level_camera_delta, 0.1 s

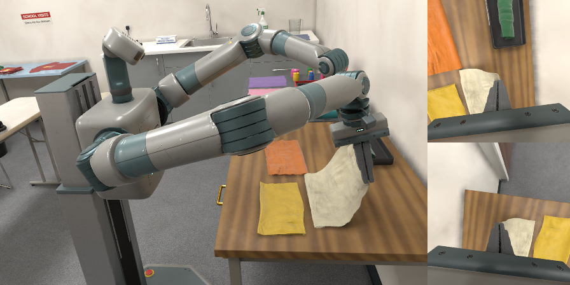R 363 512 809, 23 97 -4, -96 24 13, 2. L 395 511 1049, 24 97 -3, 96 -24 -13, 2. Base. Camera 1497, -4 42 91, 100 9 0

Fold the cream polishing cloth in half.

R520519501500500501502 L521519502500500501498 B500500500
